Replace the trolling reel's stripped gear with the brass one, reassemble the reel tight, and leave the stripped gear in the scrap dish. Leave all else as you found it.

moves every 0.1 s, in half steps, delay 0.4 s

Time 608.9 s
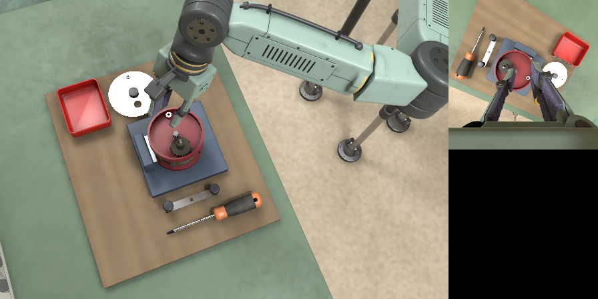C571 R486699333474595481429495570029e589662331

hold
hold
R500514500500500500496
R500530500
R500540500
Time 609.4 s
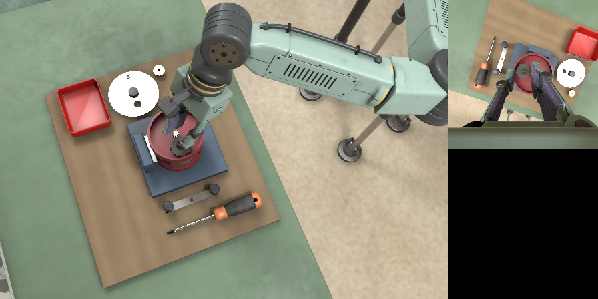C571 R491700326473594478437500577029e595663330

R498540501
R500536500e503512497
R500530500
R500516500
hold
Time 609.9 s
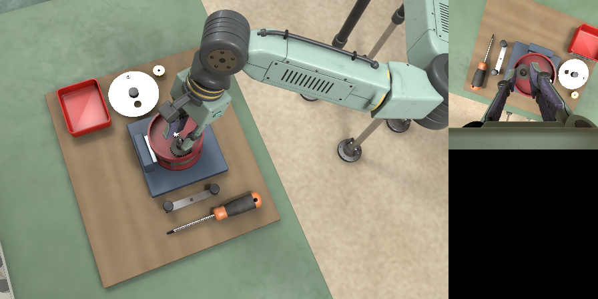C571 R491705325473594478436500577025e595666329

hold
R500500500500500500484
hold
hold
hold
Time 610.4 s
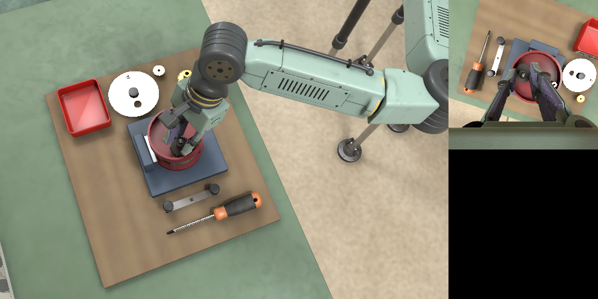C571 R491712325473594478436500577025e596669328

hold
hold
hold
hold
hold
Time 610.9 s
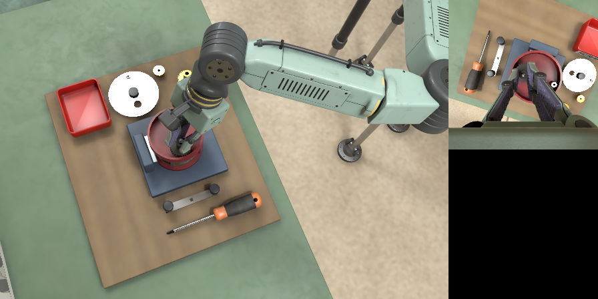C571 R491712325473594478436500577015e596669328

hold
R500484500
R500468500
R501452502500500500490
R499444503
R487444506500502500500e483468512
R471452515
R444474530500506500500
R421496542500508500500
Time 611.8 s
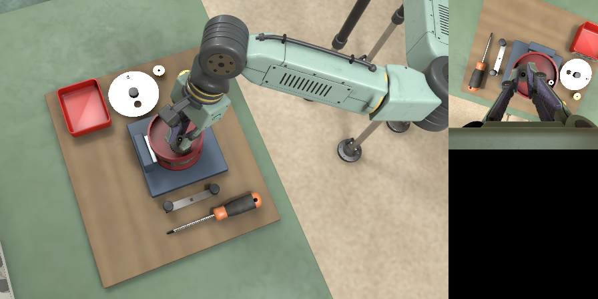C571 R491706326473594478436500577014e595667329

R410508547498508501500e413498531
R410508547498508501500e417498537
R409504550499510503500e415502542
R409508550499510503500e414506546
R408510548499508503500e414508552
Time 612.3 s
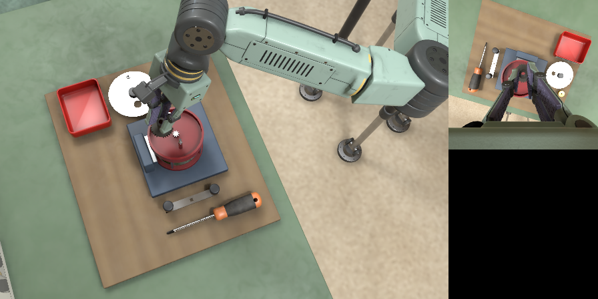C571 R480697331473594480440500580014e583662333

R408512548499508503500e416510558
R414526546499508503500e424516558
R426546538499506503500e438524549
R450570526501504502500e460534527
R471590513501504502500
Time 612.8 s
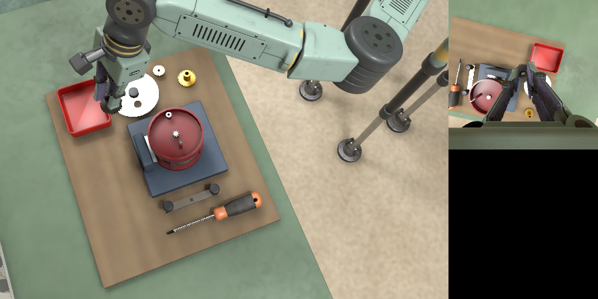C571 R459699342472594482445500584014e561663345

R489598504
R498594501
R500574500
R500548500
R502530499
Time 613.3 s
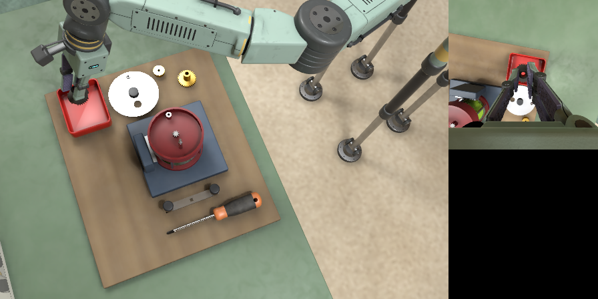C571 R440710352471594483450500587014e547670355

R502520499e501500497
R500510500e500496500
R500502500
hold
hold
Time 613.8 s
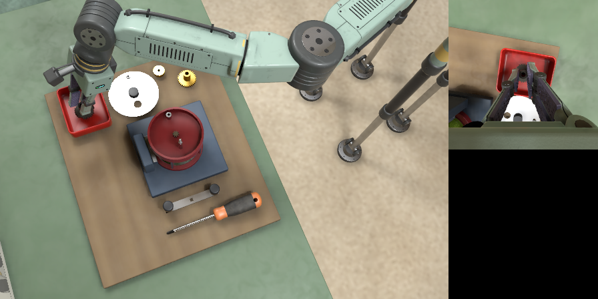C571 R439730352470594484451500587014e547679352

R499500498500500500511
hold
R500500500
hold
R500498500
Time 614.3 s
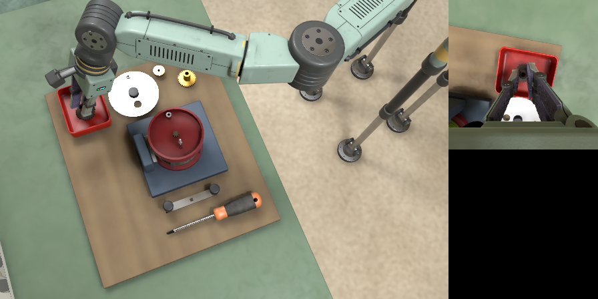C571 R439732352470594484451500587014e548679352

R500484500
R501466502
R507440502
R518422505499498498505
R547436515499494498500e533456479
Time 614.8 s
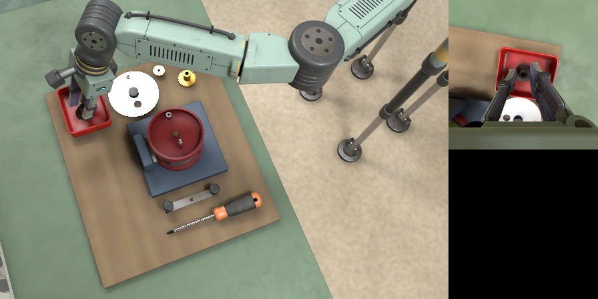C571 R439732352470594483451500587025e547679352

R574458527500490500500e556464457
R592478532500488500500e566474450
R597484535500486500500
R597488535499486498500
R599490536501488497500e559482467
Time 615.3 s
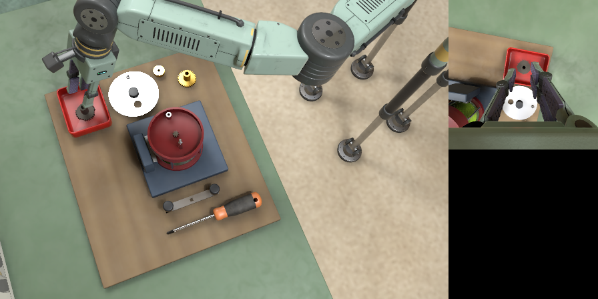C571 R444717354471594483449500586030e551671351

R599500534501490497500e558482471
R596514533501492497500e558494471
R592530534e552506473
R580536529e545508477
R562534523
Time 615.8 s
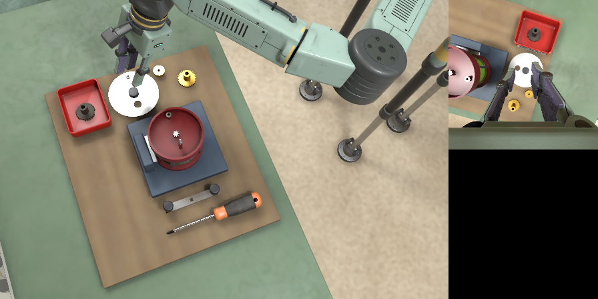C571 R469712363472594479440500580030e568666339

R540524515
R521514508
hold
hold
hold
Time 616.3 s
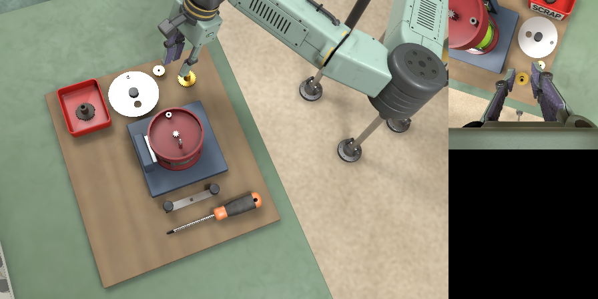C571 R490718371473594478437500578030e581666333

R501514502500500500497
R503528503
R504544507
R504552507
R502546506e496514499
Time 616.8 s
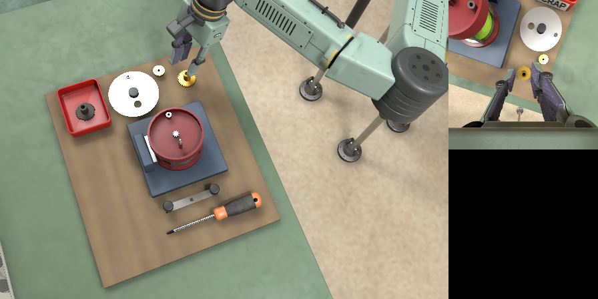C571 R493720372473594478437500578030e583666332

R501530502
R502516499
hold
R500500500
R500498500500500500482
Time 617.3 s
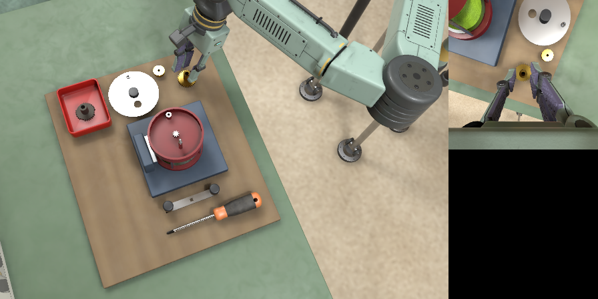C571 R494730373473594478437500578027e582671331

hold
R500500500
hold
hold
hold
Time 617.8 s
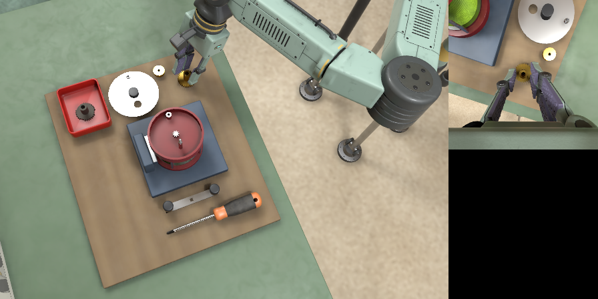C571 R494733373473594478437500578027e582672331

hold
R500500500500500500490
hold
hold
hold
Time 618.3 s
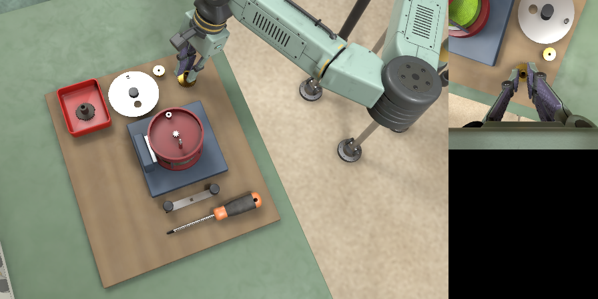C571 R494733373473594478437500578014e582672331

hold
R500484500
R500464500
R500434500
R500412500
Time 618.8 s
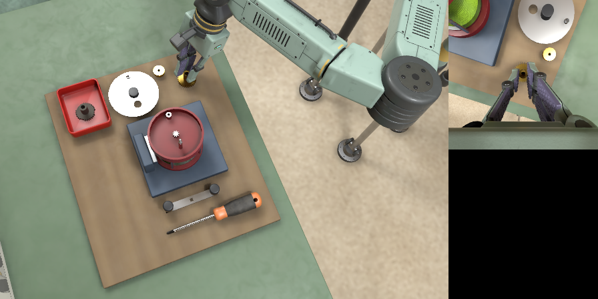C571 R494733373473594478437500578014e582672331

R500396500e504452511
R499394496e504450513
R498400482e508454512
R496412461e515464508
R493440431e525484499
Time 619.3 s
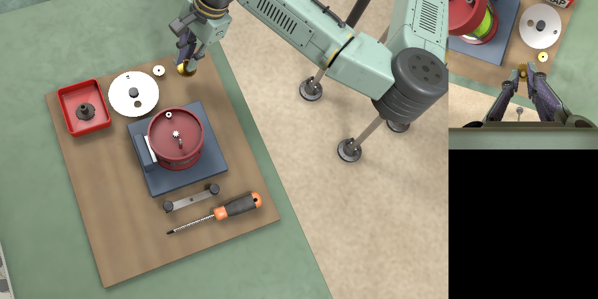C571 R494718373473594478437500578014e583667332

R492470408e531502490
R493490397500498500500e531514486
R494498393e527518485
R494502393e523520486
R491502398e518516490
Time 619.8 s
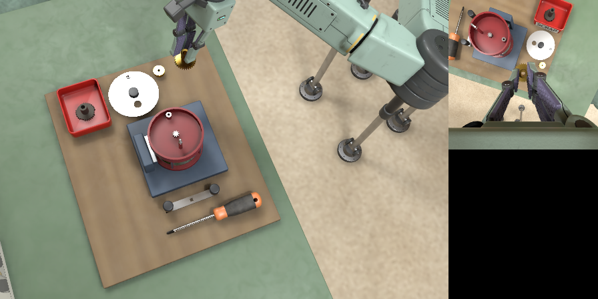C571 R493697365474594478437500578014e586657334

R493504404e513512494
R494506414e509510495
R495514445
R497520478
R501516496
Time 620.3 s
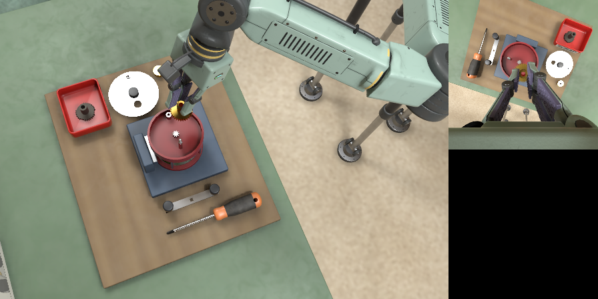C571 R492696338474594479436500577014e593661331

R500506500
hold
hold
R501500502
R501502502
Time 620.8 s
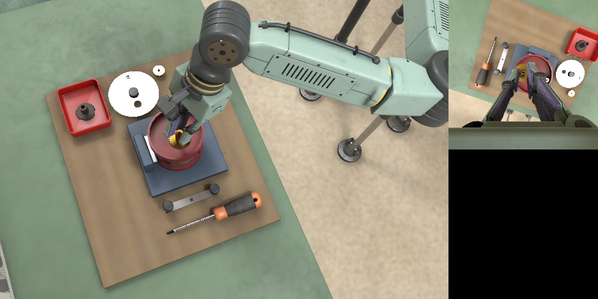C571 R491699325474594478436500577014e594664330

R501506502
R500510500
R500512500
R500512500
R500510500
R500510500
R502512499
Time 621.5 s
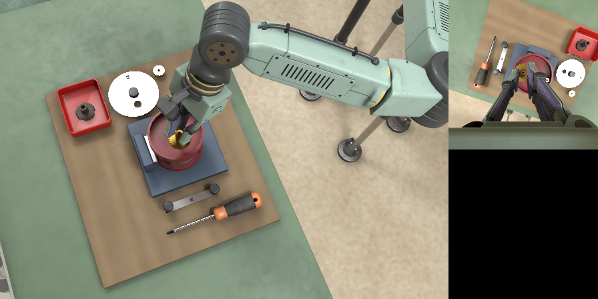C571 R491701326474594478436500577014e594665329

R502512499
R500512500
R500510500
R501510502
R500510500
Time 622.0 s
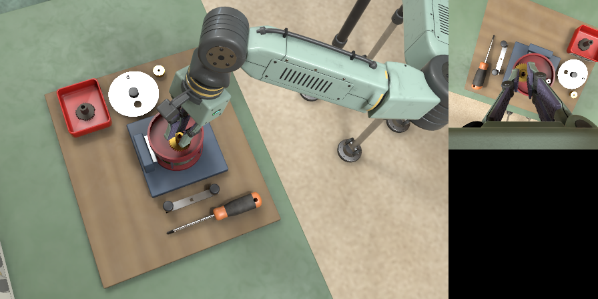C571 R491704326474594478436500577014e594667329

R500510500
R500512500
R500512500e504502499
R500512500e502500499
R500510500e502502499
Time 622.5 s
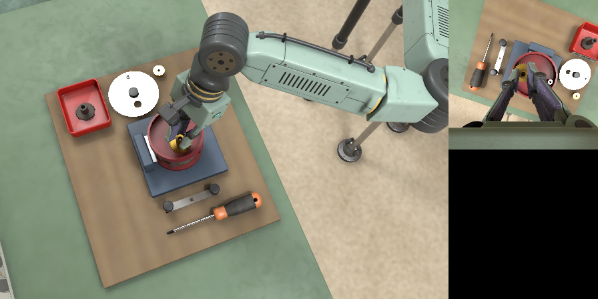C571 R491707326474594478436500577014e595669328

R500510500e502502499
R500510500
R500510500
R501510502
hold
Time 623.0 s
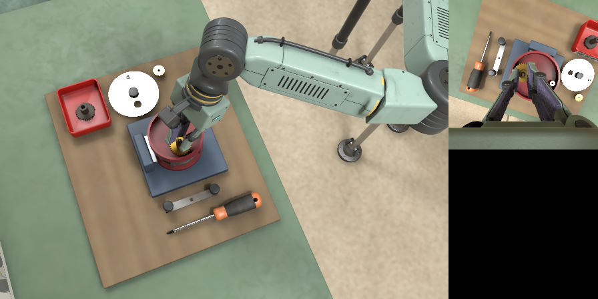C571 R491710326474594478436500577014e595670328

hold
R500500500
hold
hold
hold
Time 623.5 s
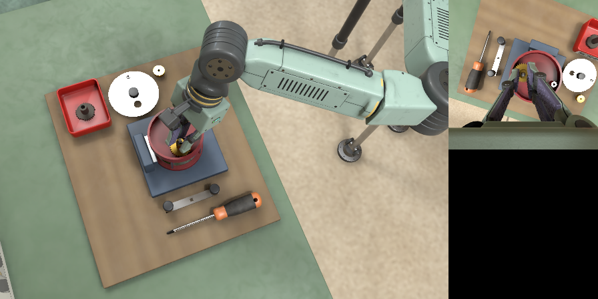C571 R491712326473594478436500577014e596670328

hold
hold
R500500500500502500511
hold
hold
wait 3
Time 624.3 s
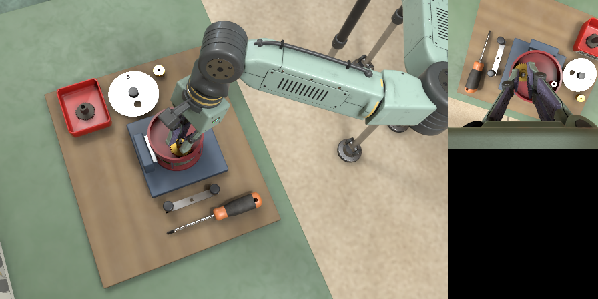C571 R491712325474594478437500577015e596670328

R500492500
R500478500
R500456500
R500436500
R488434516504490501509
R470450545511476503500e458466520
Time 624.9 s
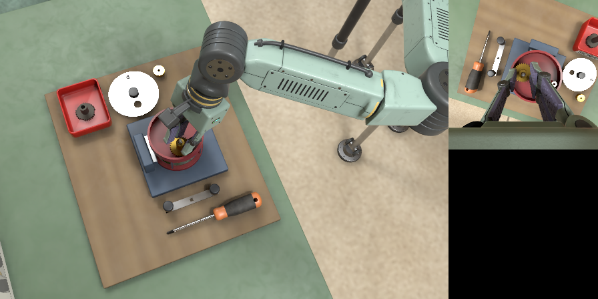C571 R491711325474594478437500578025e596670328

R455474569516464503500e440476523
R447490579518456505500e434486525
R442498588521452506500e431492528
R442500588521452506500e432492532
R442506588523450505500e431498534
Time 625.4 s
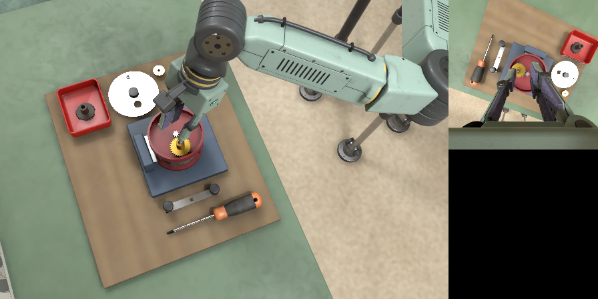C571 R488697330474594480431496572030e590663331

R443516585522446504500e432506536
R451538572522442497500e432514536
R462566552522438489500e435526533
R477588526520440483500e445538526
R488598510516444478500e453544523
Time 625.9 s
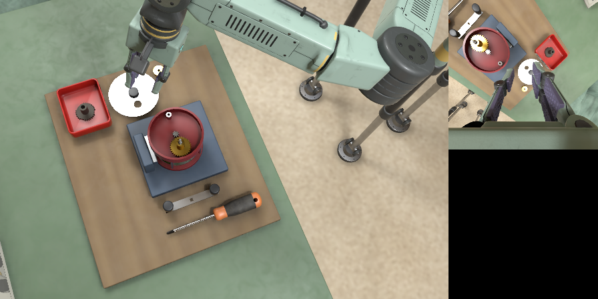C571 R473696352477596487408483536034e572661338

R496586501512454479500
R498560501510468486500
R499534498506482492500
hold
hold
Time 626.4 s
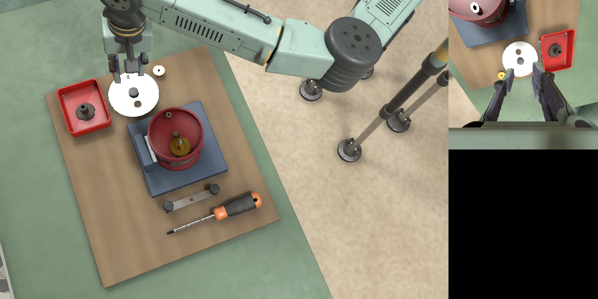C571 R465714363493600496402492481034e556668347

hold
R500500500
R498508501500500500497
R498520501
R500536500
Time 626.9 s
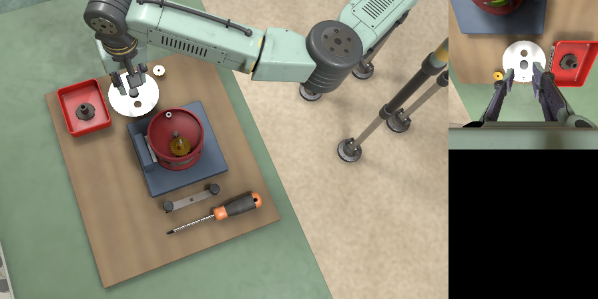C571 R464723363501600500406501466034e552673348

R499548498
R499548498e505516494
R500540500e505516494
R500522500e503510497
hold
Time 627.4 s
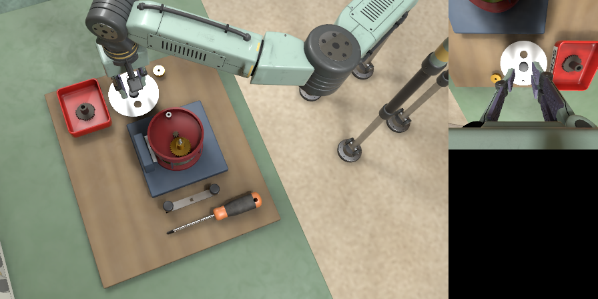C571 R464728363501600500406501466031e552676348

hold
R500500500
R500500500500500500481
hold
hold
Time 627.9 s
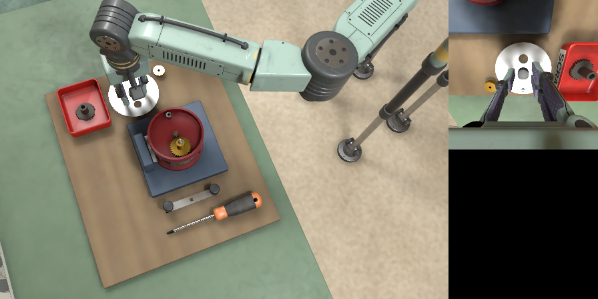C571 R464735363500600500406501466031e553679347

hold
hold
hold
hold
hold
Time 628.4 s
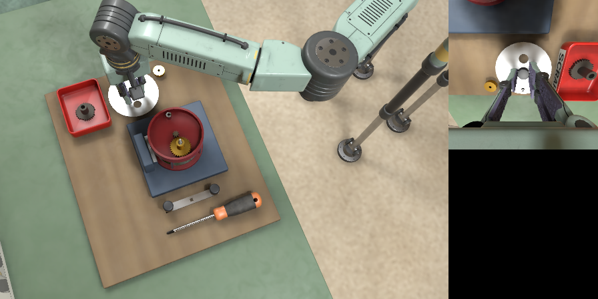C571 R464735363500600500406501466021e553679347

R500500500500500500490
hold
hold
hold
hold
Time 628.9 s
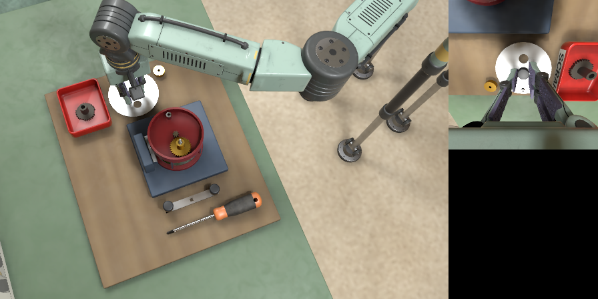C571 R464735363500600500406501466020e553679347

R500486500
R500468500
R500440500
R500418500
R500404500e498446515
R500400500
R503398497
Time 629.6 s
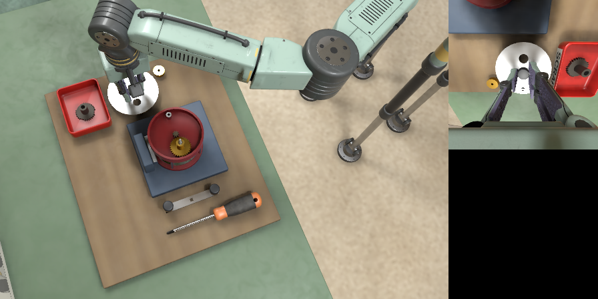C571 R464731363500600500406501465020e553678347

R509406489
R527432464
R544458440e545476471
R554482424e558486459
R559496421500500500500e559500454
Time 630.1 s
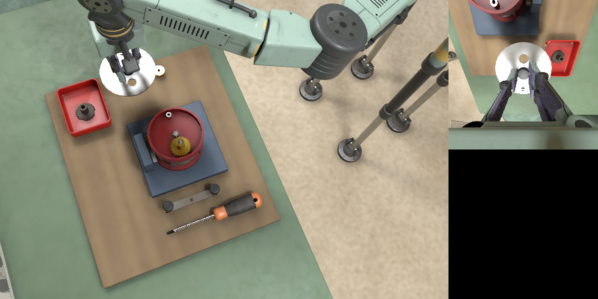C571 R465705362500600500406500465020e552666351

R560502418e561504456
R559502421e559502462
R552504431e549504470
R541510443e541508477
R525518465
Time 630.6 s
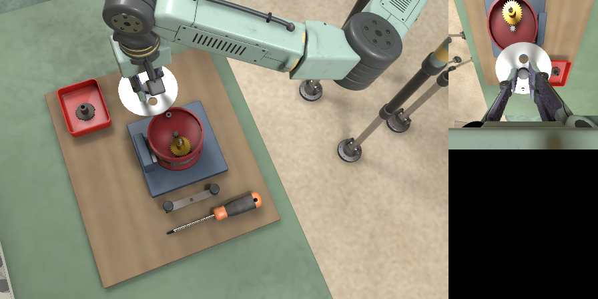C571 R476698348500600500406500466020e563661344

R510522486
R501514497
R500506500
hold
hold
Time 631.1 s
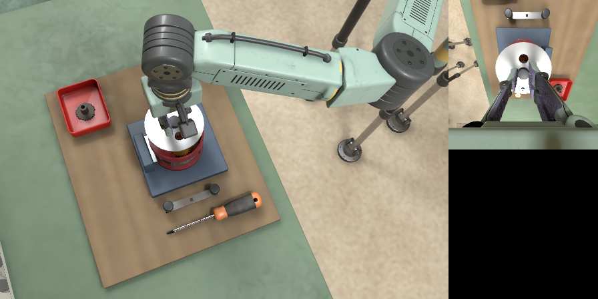C571 R488701331500600500406500466020e575663336

R500502500
R500504500
R500508500
R500510500
R500510500
R500510500
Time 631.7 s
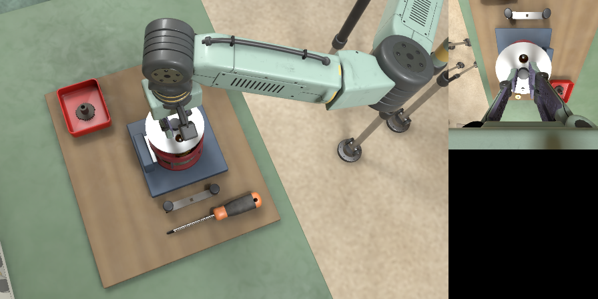C571 R488702331500600500406500466020e575664336

R500510500
R500510500
R500508500
R500508500
R500510500
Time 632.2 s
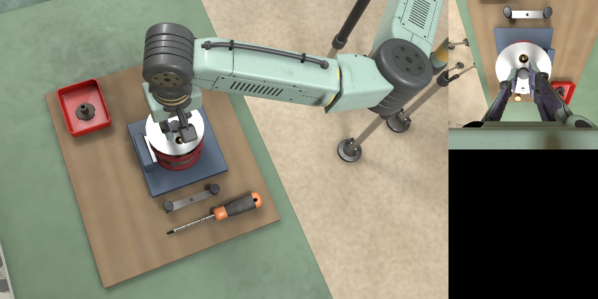C571 R488705331500600500406500466020e576666335

R500510500
R502510499
R502510499
R500510500
R500510500
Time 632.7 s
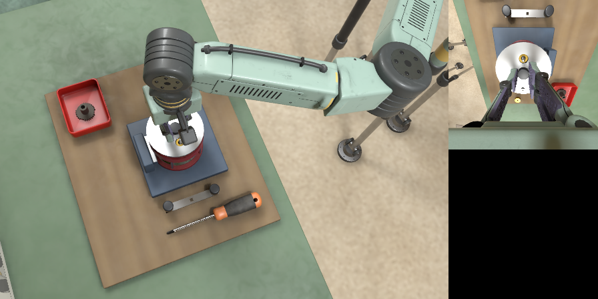C571 R488708331500600500406500466020e576667335

R500510500
R500508500
R500506500e502498499
Re502498499
R500500500
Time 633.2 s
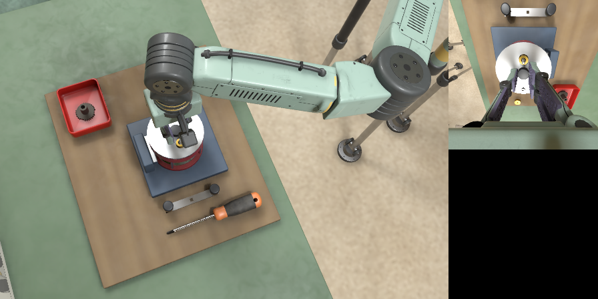C571 R488711331500600500406500466020e576669334

hold
hold
hold
hold
hold
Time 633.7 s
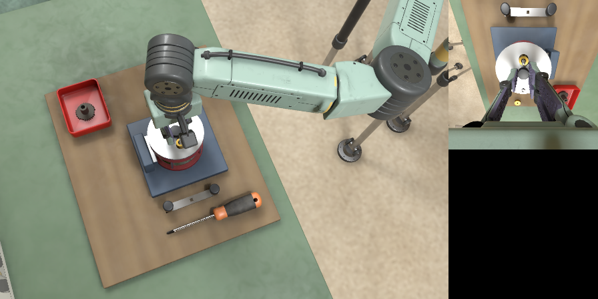C571 R488711331500600500406500466020e576669334

R500500500500500500512
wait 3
R500496500
R500482500
R500464500499500503500
R503446497497504503500
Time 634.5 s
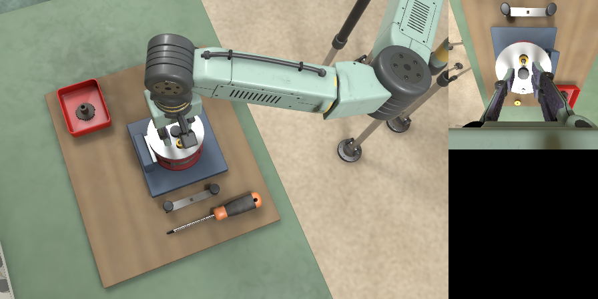C571 R488711331500600500406500466032e576669334

R509442489492514507512
R519460473483530514500
R527482460476542518500
R530496455473548521500e587504470
R530496455472550524500e596510472
